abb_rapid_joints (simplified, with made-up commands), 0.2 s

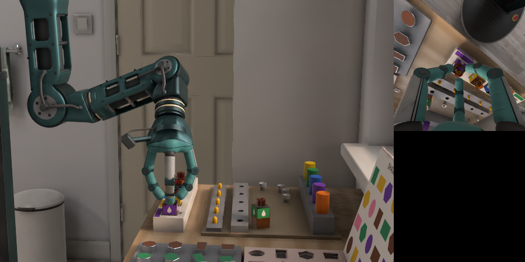R joints 6 -6 118 -40 -100 -113, 339 -97 69, 0 0 -100, -10 100 0, 29, tips 0 -23 152, 20 11 152, -20 11 152. Torso joints 704. Base. Camera 471 -1232 422, -7 98 -19, 100 7 0
MoveAbsJ [6.1,-6.1,118.1,-39.6,-99.7,-112.9], v10, fine, tool0;
g_MoveTo 28.9;
Set_thumb [0.0,-22.7,151.9];
Set_index [19.8,11.5,152.2];
Set_middle [-19.6,11.3,152.2];
Set_torso [703.6];
Set_base [0.0,0.0,0.0];

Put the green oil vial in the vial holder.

MoveAbsJ [6.1,-5.7,118.9,-39.8,-100.7,-113.7], v40, fine, tool0;
g_MoveTo 28.8;
Set_thumb [0.0,-22.8,151.9];
Set_index [19.6,11.4,152.2];
Set_middle [-19.7,11.5,152.1];
Set_base [-0.2,0.0,0.0];
